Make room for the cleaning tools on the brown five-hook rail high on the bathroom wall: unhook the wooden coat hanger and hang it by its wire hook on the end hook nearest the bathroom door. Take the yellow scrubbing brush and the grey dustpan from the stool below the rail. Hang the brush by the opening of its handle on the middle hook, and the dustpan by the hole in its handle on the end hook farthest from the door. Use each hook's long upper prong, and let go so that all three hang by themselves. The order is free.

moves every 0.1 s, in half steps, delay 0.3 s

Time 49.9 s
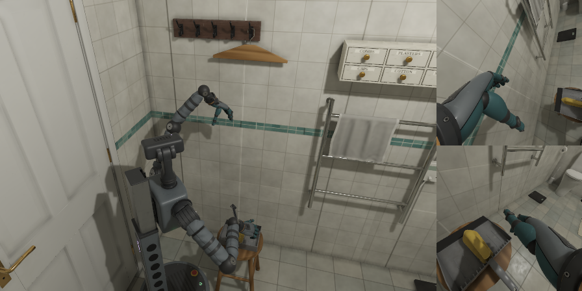C532 R538832538483591537598515509000t564596580i523580605m505584611r487579606l468568591e511783451 L509684612500600500413500450096t515512623i521394624m504394625r487393622l472396602e442683591

R471514478494514517500
R479510484495510511500
R487506490497506507500
R493502497
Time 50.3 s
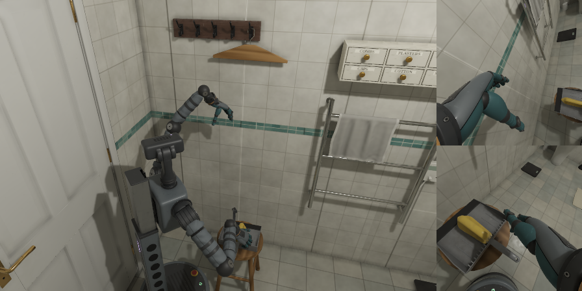C532 R529836532472589537594533493000t564596580i523580605m505584611r487579606l468568591e508784449 L509684612500600500413500450096t515512623i521394624m504394625r487393622l472396602e442683591

hold
hold
R497528501
R497556501
R496568500501502498500
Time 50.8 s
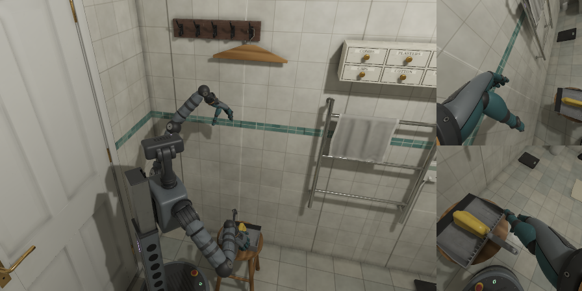C532 R527837531470588536593536490000t564596580i523580605m505584611r487579606l468568591e508784449 L509684612500600500413500450096t515512623i521394624m504394625r487393622l472396602e442683591

R496568500e488518512
R495564502
R492558503
R482548505
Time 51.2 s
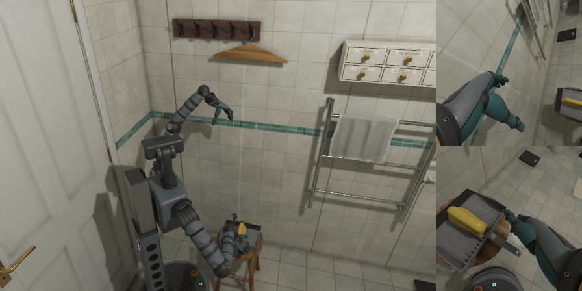C532 R527848531471588536593535489000t564596580i523580605m505584611r487579606l468568591e505787450 L509684612500600500413500450096t515512623i521394624m504394625r487393622l472396602e442683591

R475534511
R469526514
R467522515
R468518512
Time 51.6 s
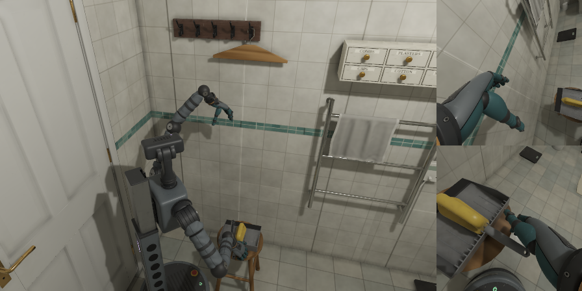C532 R525861532471588537593535489000t564596580i523580605m505584611r487579606l468568591e502791453 L509684612500600500413500450096t515512623i521394624m504394625r487393622l472396602e442683591

R476512509
R487506505
hold
hold
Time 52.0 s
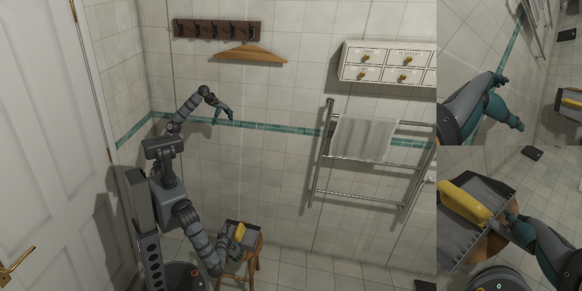C532 R518866535471588537593535489000t564596580i523580605m505584611r487579606l468568591e497796457 L509684612500600500413500450096t515512623i521394624m504394625r487393622l472396602e442683591

hold
Rm499492504r498493504l498494503
Rl499490496
Rm500486495r500487495l500489495
Rm501486494r501487494l502490495
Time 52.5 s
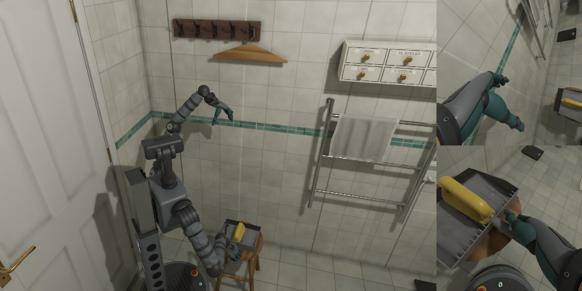C532 R517867536471588537593535489000t564596580i523580605m505584611r487578606l468568591e497796457 L509684612500600500413500450096t515512623i521394624m504394625r487393622l472396602e442683591

Rm501486493r502487494l503492494
Rm500488492r501489493l503492494
Rm500489492r501489492l503493493
Rm500490491r501490491l502494493
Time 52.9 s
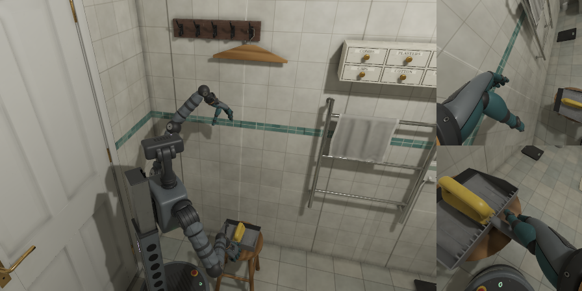C532 R517867536471588537593535489000t564596580i523580605m505567609r486563604l468555587e497796457 L509684612500600500413500450096t515512623i521394624m504394625r487393622l472396602e442683591

Rm500491491r502491491l502494492
Rm500491490r502492490l502495492
Rm500492490r502493490l502496492
Rm499493490r500494490l502497492
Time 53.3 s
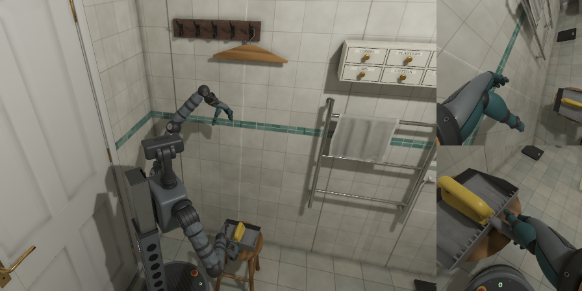C532 R517867536471588537593535489000t564596580i523580605m505554599r488550594l472546578e497796457 L509684612500600500413500450096t515512623i521394624m504394625r487393622l472396602e442683591

Rm500494489r499495490l502498492
Ri500493504m501493495r500493495l502495498
Ri501493504m501496489r500497490l501499493
Ri501488497m502496489r501498490l501499492
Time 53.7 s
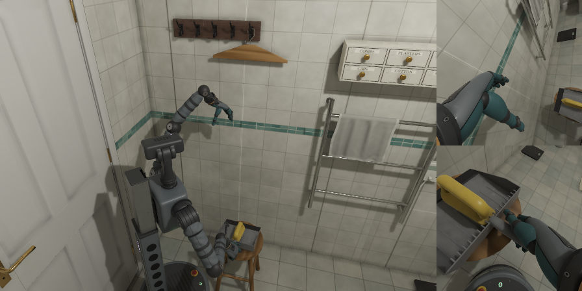C532 R517867536471588537593535489000t564596580i523580605m504545588r490541582l474541568e497796457 L509684612500600500413500450096t515512623i521394624m504394625r487393622l472396602e442683591

Ri500487495m502497489r501498489l500499492
Ri499488494m502498489r502499490l501498494
Ri499489493m501498489r502500490
Rt498500501i499490492r502500490
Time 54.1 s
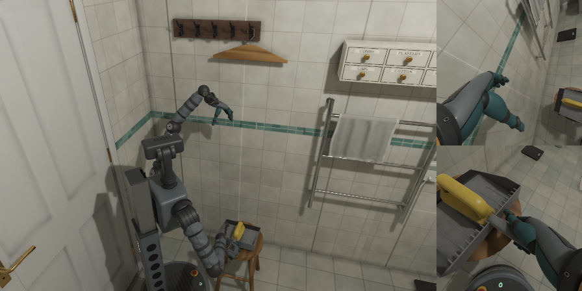C532 R517867536472588537593535489000t565596579i524570606m506539579r490537571l476539559e497796457 L509684612500600500413500450096t515512623i521394624m504394625r487393622l472396602e442683591

Ri499490492m500499492r500500490
Rt496501502i499492491
Ri498492491
hold
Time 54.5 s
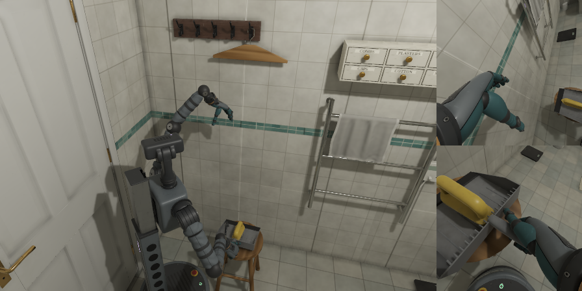C532 R517866536473588538593534489000t567596578i523555597m507537575r492535566l476537555e496796456 L509684612500600500413500450096t515512623i521394624m504394625r487393622l472396602e442683591

hold
Ri499492500m499500491r499502494
Ri500495490m498499490r499501492
Ri500495490r499501491
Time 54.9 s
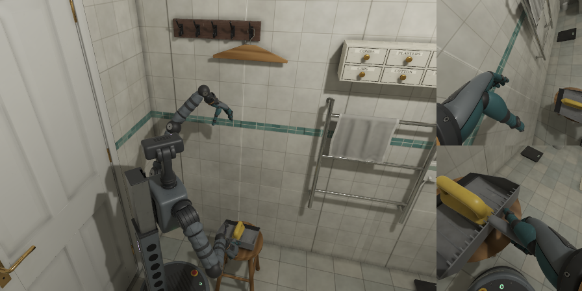C532 R517867536473588539594534489000t568595578i521546587m506537574r491534565l476537555e496796456 L509684612500600500413500450096t515512623i521394624m504394625r487393622l472396602e442683591

Ri500496489r499500490
Ri499497490
Ri499497490r500501490
Ri499497489r501501490
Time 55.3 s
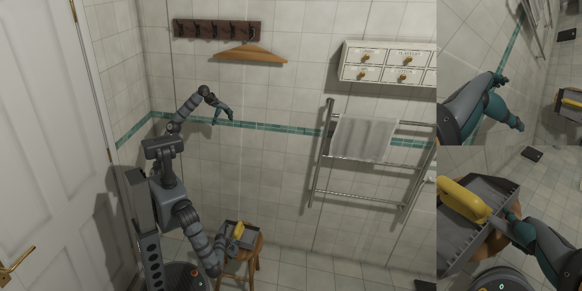C532 R517867536473588539594533489000t568595578i520540581m505537572r490534564l476537555e496796456 L509684612500600500413500450096t515512623i521394624m504394625r487393622l472396602e442683591

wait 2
Rt497500502i503515500m501515510r498517515l495508510
Rt496500502i503526511m500536528r497532530l494516524
Rt495500503i502545519m499556534r496556538l494524531
Rt495500502i500541517m499544528r498535527l497522524
Rt499500501i500530509m500516512r499517512l498515512
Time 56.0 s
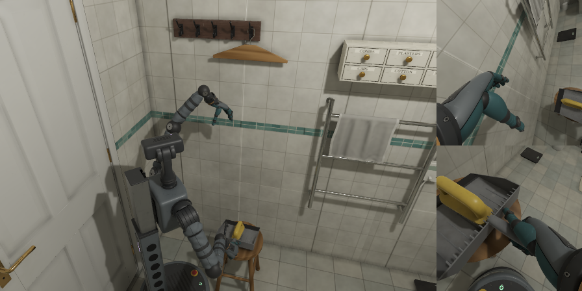C532 R516867535473588538594533489000t568595578i522546582m505543577r490540570l474541560e496796456 L509684612500600500413500450096t515512623i521394624m504394625r487393622l472396602e442683591

Ri501517501m501498504l499507504
Rt502500499i501500503l499505502
Ri501491503r500499501
Ri500488503
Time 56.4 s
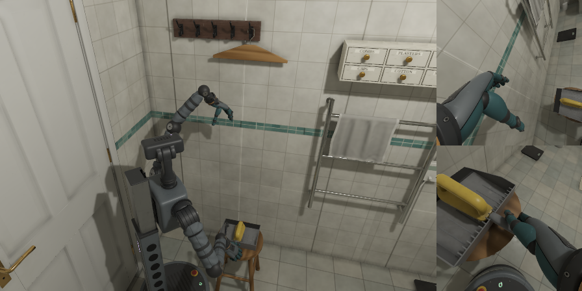C532 R517867536471588537593535489000t563595580i522590601m504590610r487581604l469563589e497796457 L509684612500600500413500450096t515512623i521394624m504394625r487393622l472396602e442683591

R497500501
R495502506i500494501
R495502506
hold
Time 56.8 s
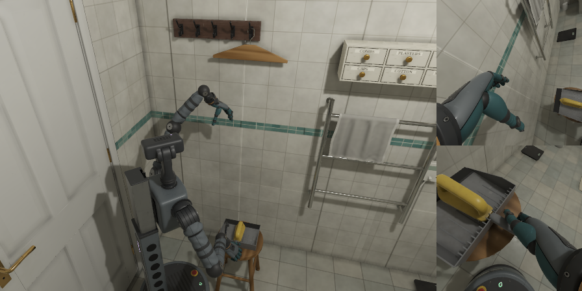C532 R517867536471588537593535489000t565595580i523586604m505584611r486579606l468568591e497796457 L509684612500600500413500450096t515512623i521394624m504394625r487393622l472396602e442683591

Ri500499500
R497500501
R492500507
R491502511
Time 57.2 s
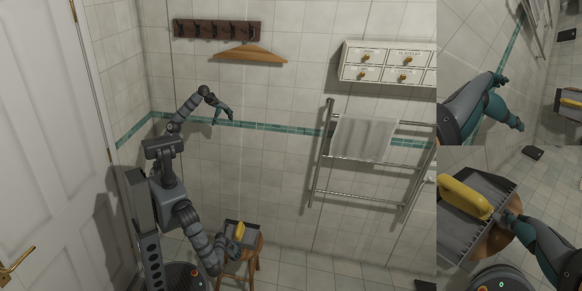C532 R516867537471588537593535489000t565595579i523581605m505584611r486579606l468568591e496797458 L509684612500600500413500450096t515512623i521394624m504394625r487393622l472396602e442683591

hold
R497500501
Rt500500501
hold
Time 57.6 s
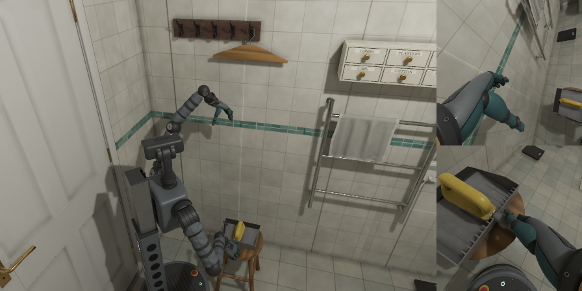C532 R515867538471588537593535489000t565596579i523580605m505584611r486579606l468568591e496797459 L509684612500600500413500450096t515512623i521394624m504394625r487393622l472396602e442683591

hold
Rt499500501
hold
R498500499
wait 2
Rm499492504r500493504
Rm498492504r499493504
Rm499489500r500487495
Rm501486494r501486494
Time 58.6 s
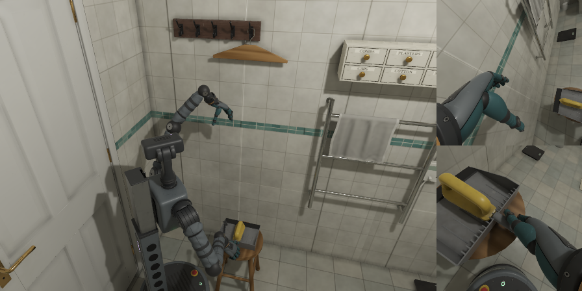C532 R515867538471588537593535489000t564596580i523580605m505584611r486579606l468568591e496797459 L509684612500600500413500450096t515512623i521394624m504394625r487393622l472396602e442683591

Rm501486494r501487494
Rm501487493r501489493
Rm500488492r501489492
Rm500489491r502490491
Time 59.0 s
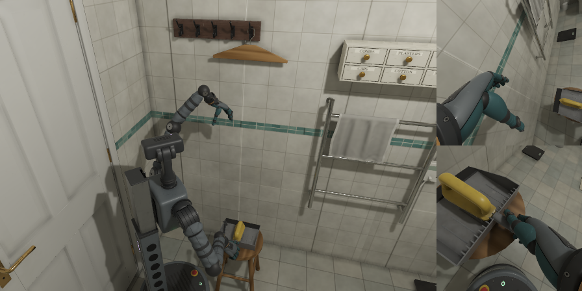C532 R515867538471588537593535489000t564596580i523580605m504569611r487563604l468568591e496797459 L509684612500600500413500450096t515512623i521394624m504394625r487393622l472396602e442683591

Rm500490491r502491491
Rm501491490r501492490
Rm500492490r501493490
Rm500493489r500494490
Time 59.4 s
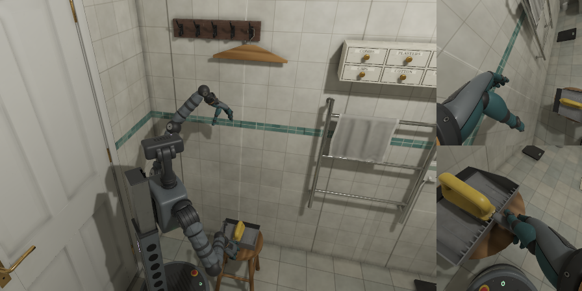C532 R515867538471588537593535489000t564596580i523580605m505554601r488550594l468568591e496797459 L509684612500600500413500450096t515512623i521394624m504394625r487393622l472396602e442683591

Rm501494489r499495490
Rm501495489r499496490
Rm501496489r500497490
Rm500497489r502498490
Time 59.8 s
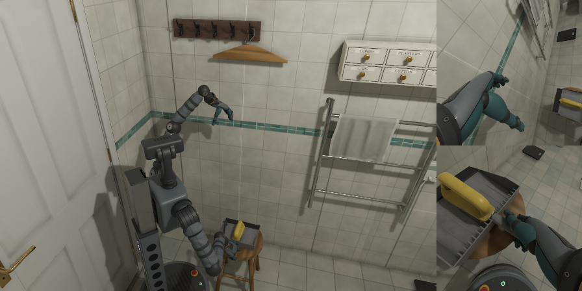C532 R515868538471588537593535489000t564596580i523580605m505545590r489542584l468568591e496797459 L509684612500600500413500450096t515512623i521394624m504394625r487393622l472396602e442683591

Ri500493504m500497489r502498490l498494503
Ri501493504m499498489r503499490l499490496
Ri501487495m498499490r503500490l500489495
Ri500487495m498499490r502501490l502490495
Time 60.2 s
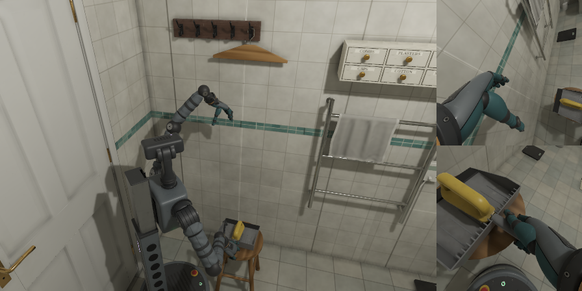C532 R515867539471588537593535489000t564596580i523580605m506540578r489537572l468568591e496797459 L509684612500600500413500450096t515512623i521394624m504394625r487393622l472396602e442683591

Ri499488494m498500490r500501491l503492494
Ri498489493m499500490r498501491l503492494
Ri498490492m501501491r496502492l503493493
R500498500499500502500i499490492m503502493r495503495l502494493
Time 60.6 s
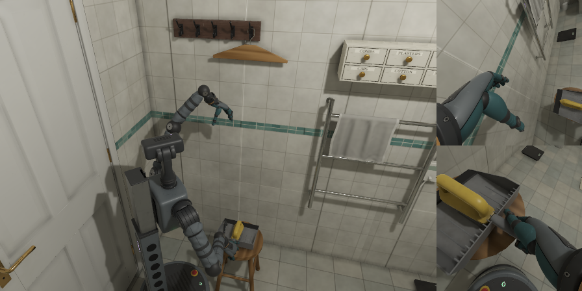C532 R515867539472588538593534489000t565596579i524567603m505538569r492535563l468557587e495798459 L509684612500600500413500450096t515512623i521394624m504394625r487393622l472396602e442683591

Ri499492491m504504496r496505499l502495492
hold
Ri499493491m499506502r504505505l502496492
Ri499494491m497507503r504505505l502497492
